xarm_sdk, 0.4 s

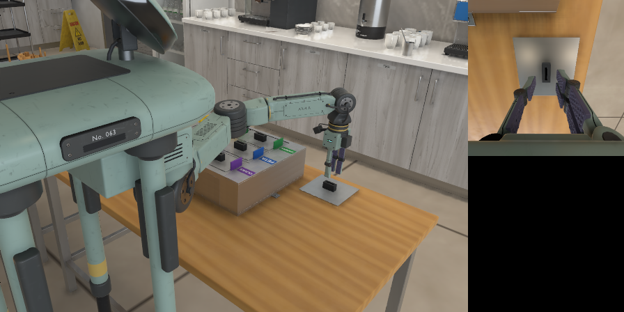R 873 -65 82, 0 1 -100, 100 1 0, 38. Base. Camera -278 -676 750, 66 61 -44, 68 -73 2
arm.set_servo_cartesian([873.4, -65.5, 81.8, 180.0, -0.3, 90.3])
arm.set_gripper_position(266)
base.move(0.0, 0.0, 0.0)

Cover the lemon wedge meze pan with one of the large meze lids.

arm.set_servo_cartesian([873.3, -64.5, 69.8, 179.8, -0.2, 90.3])
base.move(-0.1, 0.0, 0.0)
